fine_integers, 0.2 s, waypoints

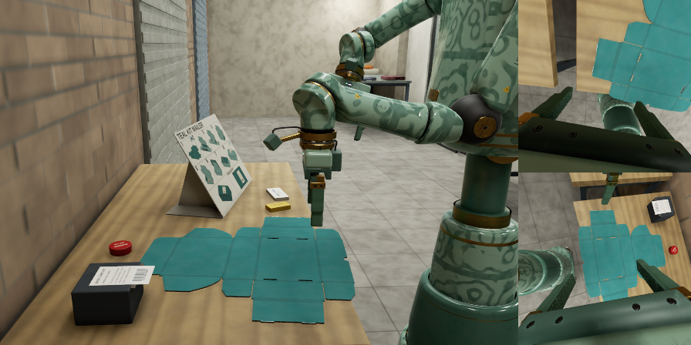R 357 -35 330, 26 38 -89, 95 5 30, 110. L 417 231 223, 0 0 -100, 0 -100 0, 110. Base. Camera 476 1043 525, 6 -96 -27, -100 -6 0
35692,-3494,33029,-19954,-22321,-7196,11000,41672,23099,22331,31415,-2,-24,11000,0,0,0

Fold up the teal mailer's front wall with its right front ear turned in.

34189,-4347,32656,-20592,-21674,-5940,11000,41676,23100,22324,31414,-2,-17,11000,-1,1,0
